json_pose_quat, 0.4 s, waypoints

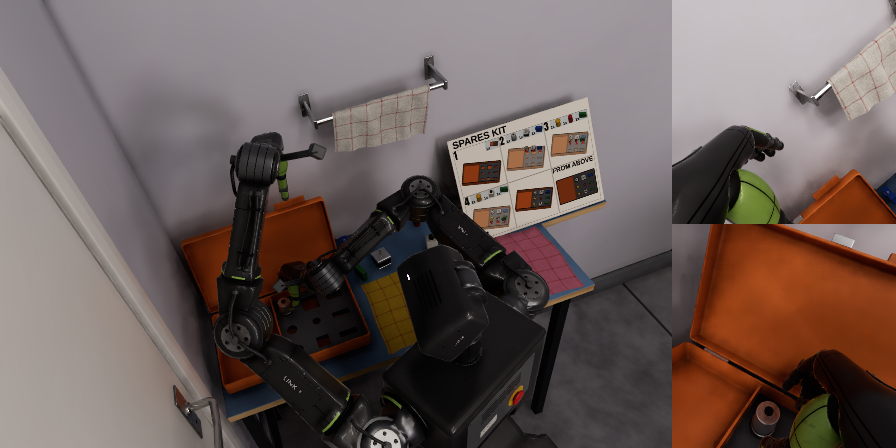R 510 84 89, 25 30 -92, 94 -31 15, 36, tips 15 12 124, 15 82 125, 6 44 74, -10 40 66, -22 40 59. L 481 17 470, 28 -20 -94, -77 54 -34, 96, tips 15 12 123, 21 -106 124, 4 -106 125, -13 -107 122, -28 -104 102. Base. Camera -311 444 1152, 60 -40 -69, -67 -73 -15
{"right": {"position": [0.510, 0.084, 0.089], "rotation": [0.046, -0.788, -0.584, -0.191], "gripper": 0.036, "thumb": [0.015, 0.012, 0.124], "index": [0.015, 0.082, 0.125], "middle": [0.006, 0.044, 0.074], "ring": [-0.010, 0.040, 0.066], "little": [-0.022, 0.040, 0.059]}, "left": {"position": [0.481, 0.017, 0.470], "rotation": [0.078, -0.457, 0.873, -0.154], "gripper": 0.096, "thumb": [0.015, 0.012, 0.123], "index": [0.021, -0.106, 0.124], "middle": [0.004, -0.106, 0.125], "ring": [-0.013, -0.107, 0.122], "little": [-0.028, -0.104, 0.102]}, "base": [0.000, 0.000, 0.000]}

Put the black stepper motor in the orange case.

{"right": {"position": [0.458, 0.013, 0.106], "rotation": [0.035, -0.644, -0.757, -0.107], "little": [-0.021, 0.039, 0.059]}, "left": {"position": [0.481, 0.016, 0.470]}}
